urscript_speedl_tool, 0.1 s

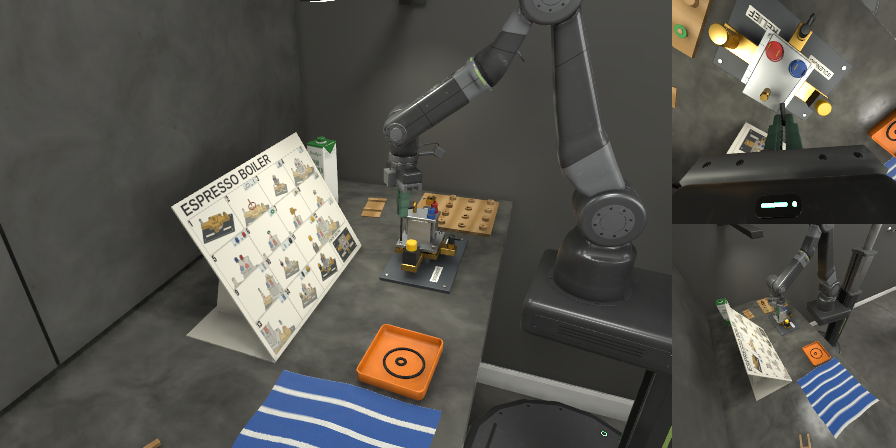R 144 510 1030, 0 100 -1, 28 -1 -96, 4. Base. Camera 664, -2 46 89, 100 4 0

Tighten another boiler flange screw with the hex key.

speedl(in_tool([0.000, 0.002, -0.015, 0.00, 0.00, 1.16]), a=5)
rq_move(255)
set_base([0.000, 0.000, 0.00])
